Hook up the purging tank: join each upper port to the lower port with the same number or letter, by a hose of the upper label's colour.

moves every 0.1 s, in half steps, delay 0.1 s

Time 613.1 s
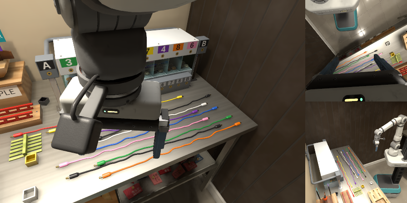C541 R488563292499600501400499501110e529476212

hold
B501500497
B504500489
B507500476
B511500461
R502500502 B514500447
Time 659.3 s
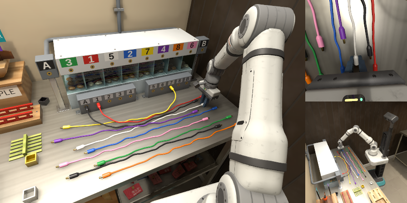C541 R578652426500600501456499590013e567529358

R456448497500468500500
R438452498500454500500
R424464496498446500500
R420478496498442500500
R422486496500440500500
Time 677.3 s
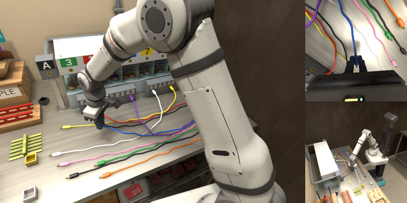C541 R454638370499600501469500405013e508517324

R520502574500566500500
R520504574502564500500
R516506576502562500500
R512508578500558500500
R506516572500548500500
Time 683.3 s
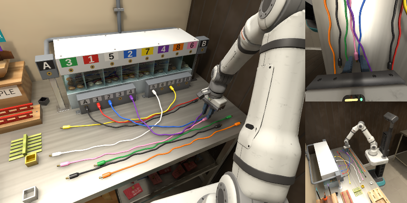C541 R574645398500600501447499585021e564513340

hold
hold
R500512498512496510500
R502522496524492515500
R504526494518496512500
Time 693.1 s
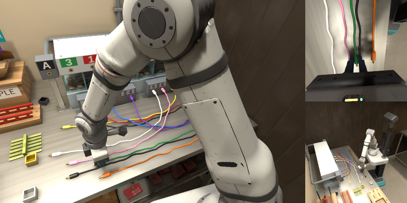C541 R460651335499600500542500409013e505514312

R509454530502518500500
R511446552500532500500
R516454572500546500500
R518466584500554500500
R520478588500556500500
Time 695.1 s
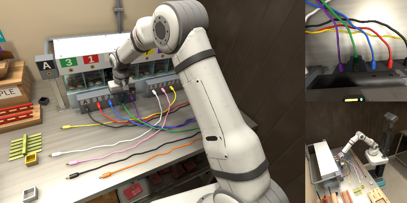C541 R471642409500600501409500458013e514528345

hold
hold
hold
R498498504498500500500
R496498510
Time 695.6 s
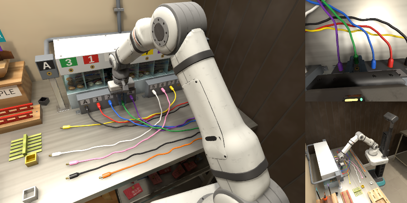C541 R470642410499600501409500458013e513529346

R494500514
R494500514
R492500516
R491498520
R489500526
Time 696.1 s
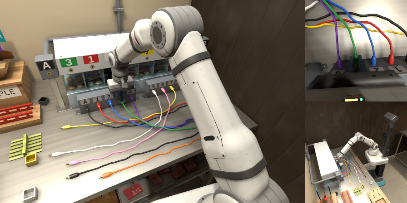C541 R469642412500600500409500457013e513532348

R489500526
R487500528
R487500530
R489500526
hold
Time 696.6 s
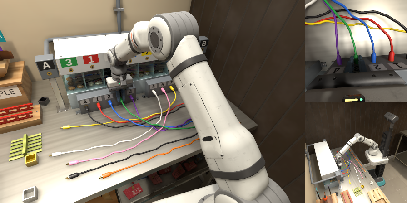C541 R468642415501600497410500457013e511535350

R494500512
R500500500
R502500496
hold
hold
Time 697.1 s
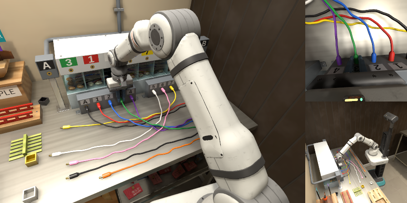C541 R468642415500600500409500457013e512533349

R502498496500500500510
R502498496500500500508
hold
hold
R500498500
R504486496
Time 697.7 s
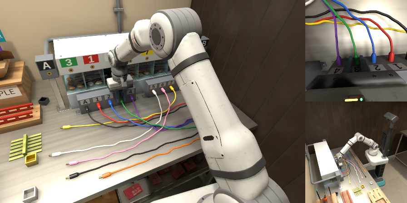C541 R468642414499600500410500457021e512532349

R516470490500504500500
R545462479500512500500
R575462472500522500500
R601474469500530500500
R613486469500538500500
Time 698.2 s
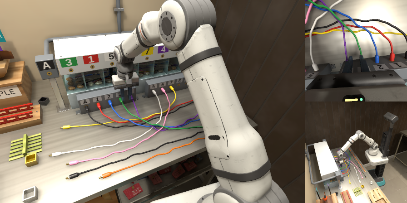C541 R475636411499600500407500463021e519524344

R615498471500542500500
R613502473500546500500
R611504473498548498500
R611506475498548498500
R609506475500550500500
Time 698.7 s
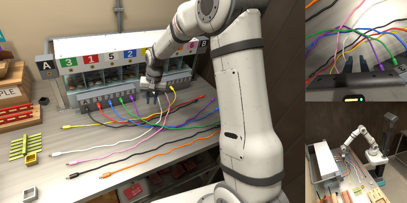C541 R505634404499600501400499501021e535513337

R609506475500552500500
R609506475500550498500
R607506475500550498500
R607506475500550498500
R611506475500548498500
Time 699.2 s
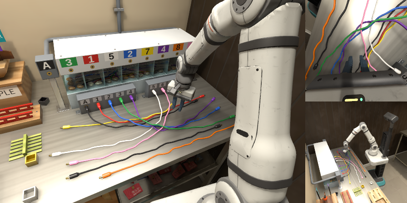C541 R539636397499600501414499551021e548509333

R613508475500546498500
R613508475500546500500
R611512475500542500500
R607516475500536498500
R594520480500528498500
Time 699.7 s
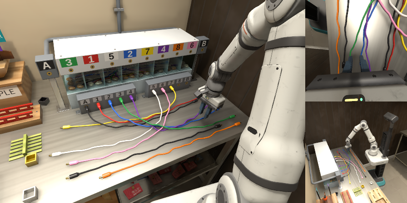C541 R570638391499600501444498583021e562507331

R574524484500522498500
R546528491500512498500
R520526495500504498500
R506514498
R500504500
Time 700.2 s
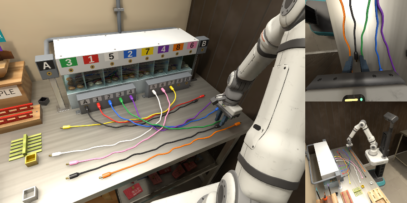C541 R586644387500600501459499591021e571510334

R500500500500500500500
hold
R498502502502500502500
R496512504514502508500
R496524506524504511500
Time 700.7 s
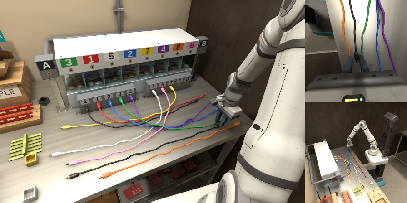C541 R586645387500600502459498591021e571510334

R500528504518502508500
R500526502
R500518502
R500510500500500500479
hold
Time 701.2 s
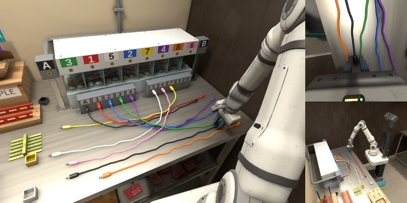C541 R586652388495599513460486591021e574512337

hold
hold
hold
hold
hold
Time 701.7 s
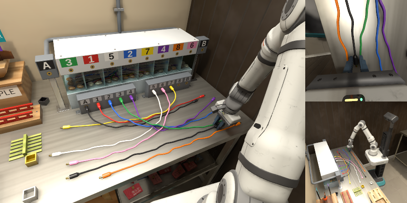C541 R586652388495599514460485591019e574512337

hold
R500500498
R500488502500498500500
R498472508500494498500
R491454526498480498500
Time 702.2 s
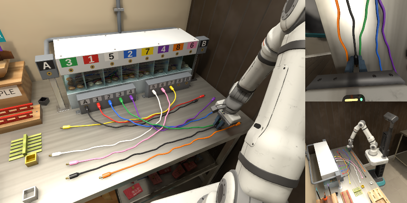C541 R586652388494599513460485591013e574512336

R483446544498466498500
R480454563496454498500
R476466573496446498500
R474478579496442498500
R476486577496440496500
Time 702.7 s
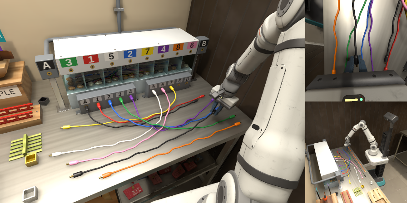C541 R581639401493599509432489572013e570511336

R476492575498438496500
R476496575498438496500
R476500573498438496500
R476502573500440494500
R476502577502440494500
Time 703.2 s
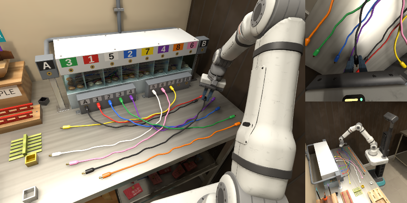C541 R574637422494600501403494523013e566520349

R474504579500440496500
R474508579500444496500
R474510579502450496500
R474514571502460496500
R477516559502472498500
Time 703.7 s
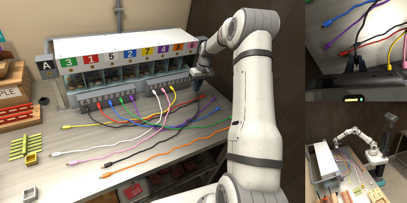C541 R567639443499600500405499470013e562533362

R483516540502486500500
R491514524502496500500
R494508512
R498502504
hold
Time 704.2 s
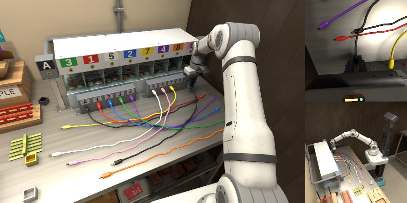C541 R563643453500600500410500457013e559543369

hold
hold
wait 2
R498498504
R496498510
R494500512
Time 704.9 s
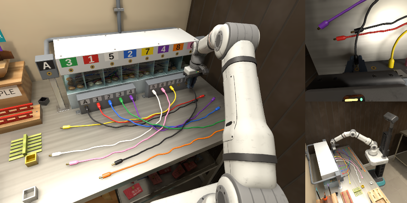C541 R563643453500600501409500457013e559543369

R492500514
R490498518
R491500520
R489500524
R489500526
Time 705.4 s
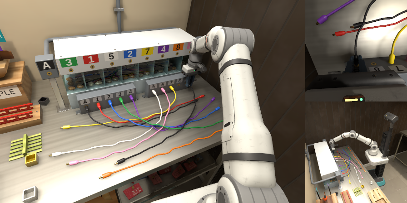C541 R561643457500600500409500458013e558547371

R487500528
R489500526
R489500526
hold
R494500512
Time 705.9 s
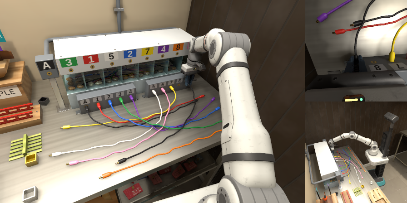C541 R560643458501600497409500458013e558551373

R500500498
R502500496
hold
hold
R502498496500498500510
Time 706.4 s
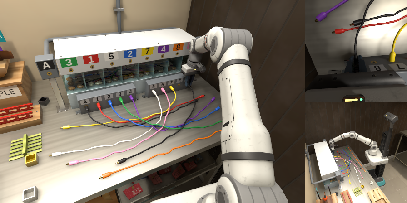C541 R560643458500600501409500458013e558547372

R502498496500498500508
hold
hold
R500498500
R504484494
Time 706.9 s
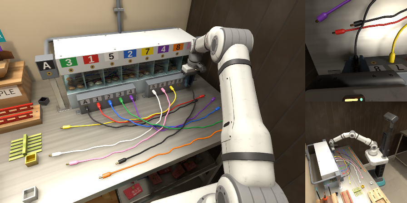C541 R560643457500600501410500457021e558547371

R510470484500504500500
R527464461500516500500
R544466439500530500500
R558476422500544500500
R562486418500552500500
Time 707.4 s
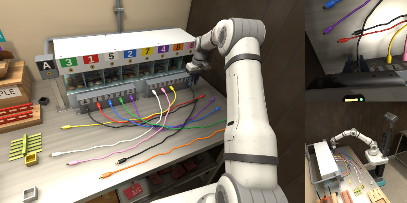C541 R566636450500600501405500468021e561537365

R562496420500556500500
R560502422500558500500
R558506422498560500500
R558506424498560500500
R558506426500560500500
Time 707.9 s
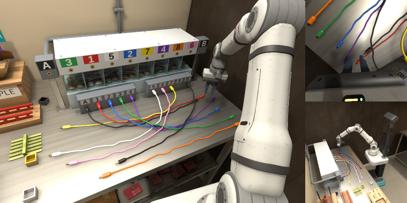C541 R583635429500600501402500520021e569523352

R558506426500560500500
R558508426500560500500
R558510424500560500500
R560512422500556500500
R560516424498550500500
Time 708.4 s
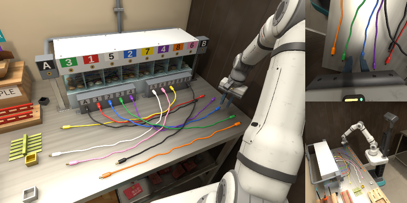C541 R598637411500600502425499566021e576516342

R552522433498540500500
R541526447498530498500
R525526467500518498500
R512524484
R504516496
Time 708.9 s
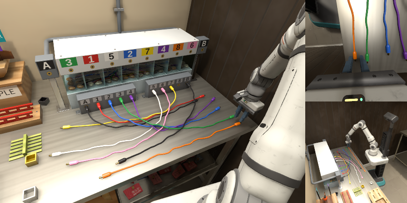C541 R612643393500600501456499590021e583515337

hold
R500500500500500500500
hold
R500500500
R500512500
R500526502
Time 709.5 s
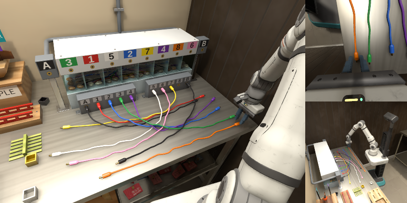C541 R613646392500600501457499590021e584516337

R500532502498502500500
R500528500
R500518500500500500500
R500510500500500500479
hold
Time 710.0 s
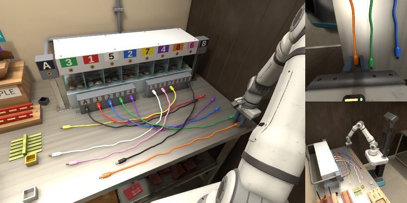C541 R613652392500600500457500590021e586519342

hold
hold
R500496500
R496484502502496500500
R488468508502492500500
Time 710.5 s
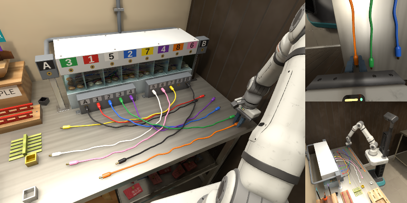C541 R613652393500600500457500590013e586520342

R471454521500482500500
R453446539500468500500
R437454554500454500500
R428466560500446500500
R426480562500444500500
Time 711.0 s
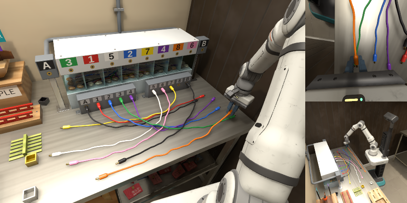C541 R603641400501600501437499578013e578515339

R426488562500442502500
R428494560500440502500
R428496560500440500500
R428500560500440500500
R430500560500440500500
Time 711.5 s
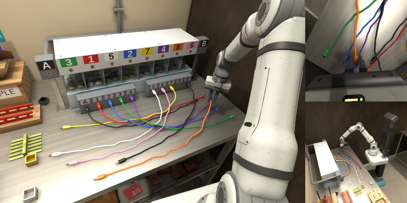C541 R580638418500600501404500527013e568518346

R430502562500440500500
R426502566500442502500
R426508568500446502500
R430510568502450500500
R440514562502460500500
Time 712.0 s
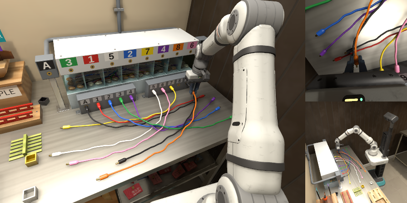C541 R560639436500600501403500474013e559527357

R451516553500472500500
R469518539500486500500
R485516526
R494508512
hold
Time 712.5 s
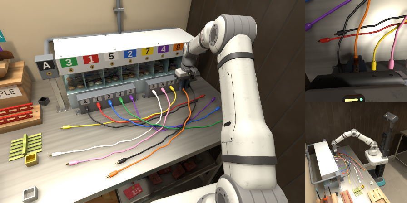C541 R550643447500600501410501457013e553537365

hold
hold
hold
R498498506
R496498510498500500500
R494500512
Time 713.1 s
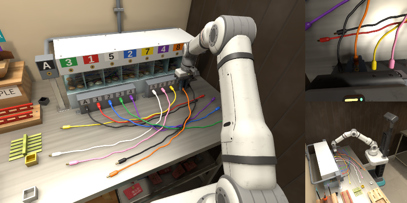C541 R550643447500600501410501457013e553538366

R494500514
R492498516
R491498520
R489498524
R489498526
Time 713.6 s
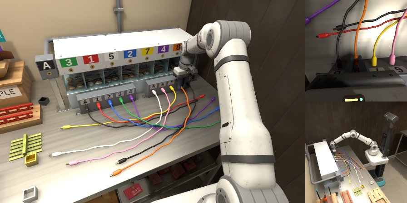C541 R548643451500600499410500457013e552542368

R487498528
R487500532
R485500532
hold
R494500512
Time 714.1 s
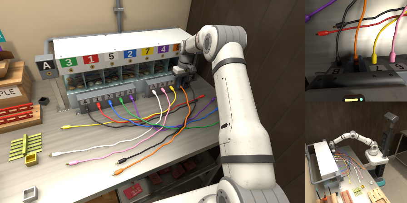C541 R548643452501600497410499457013e551545370

R500500500
R502500496
R502498496
hold
hold
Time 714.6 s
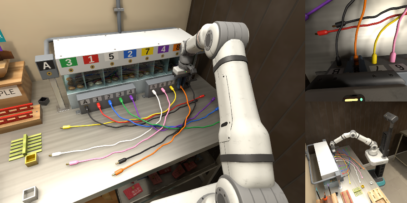C541 R548643452500600500410500457013e552542369

R502498496498500500510
R502498496498500500508
hold
hold
R500492496
R502478490498500498500
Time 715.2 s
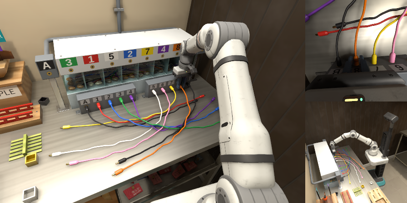C541 R548643452500600500410500457021e552542369

R493464472496496498500
R479460445498486500500
R462466419500478500500
R450476403502470502500
R443490399500466504500
